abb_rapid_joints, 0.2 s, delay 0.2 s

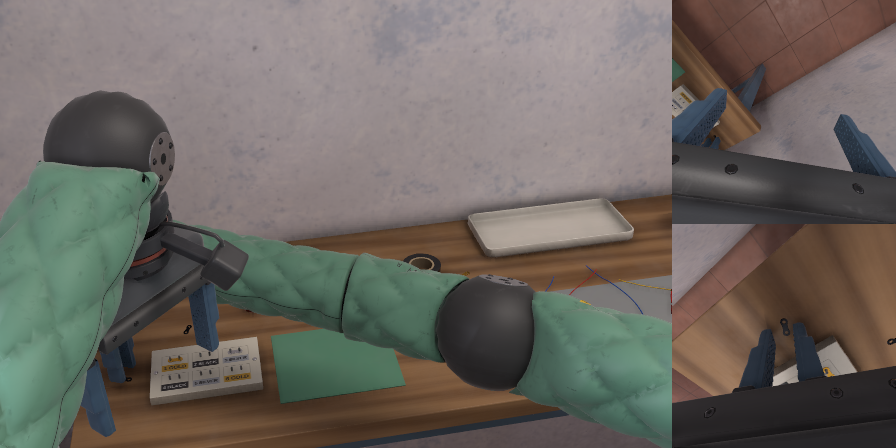R joints 80 8 -62 29 -118 93 -4, 1103 -167 786, 0 0 -100, 36 -93 0, 20. L joints 87 21 -63 92 87 -116 69, 795 2 1059, 0 0 -100, 0 100 0, 110. Torso joints 518. Camera 368 308 1515, 51 -68 -53, -81 -58 -4
T_ROB_R: MoveAbsJ [80.2,7.9,-61.9,28.6,-118.3,93.2,-4.0], vmax, fine, tool0;
T_ROB_R: g_MoveTo 19.9;
T_ROB_L: MoveAbsJ [87.4,21.5,-63.2,91.8,87.5,-115.7,69.1], vmax, fine, tool0;
T_ROB_L: g_MoveTo 110.0;
Set_torso [518.1];

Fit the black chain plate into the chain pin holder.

T_ROB_R: MoveAbsJ [80.0,7.9,-62.0,28.7,-118.4,92.8,-3.5], vmax, fine, tool0;
T_ROB_L: MoveAbsJ [87.3,21.4,-63.2,91.8,87.4,-115.7,69.0], vmax, fine, tool0;
